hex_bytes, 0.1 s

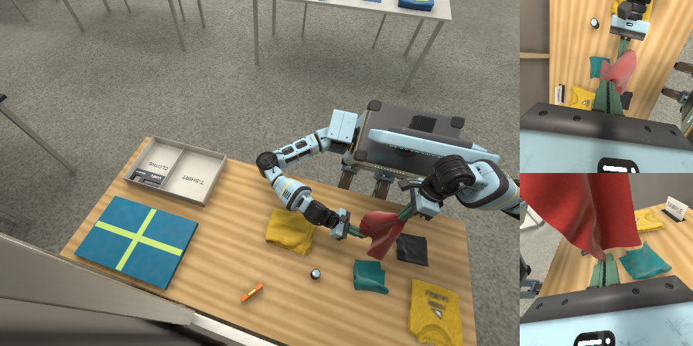R 378 984 340, 88 35 -31, -33 -1 -94, 2. L 430 752 317, -21 97 -14, 31 21 93, 2. Base. Camera 1136, -2 84 54, 100 2 0

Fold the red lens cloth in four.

8298047A37FF7987F3FFE79780881E7E586B7FCFFF800800800
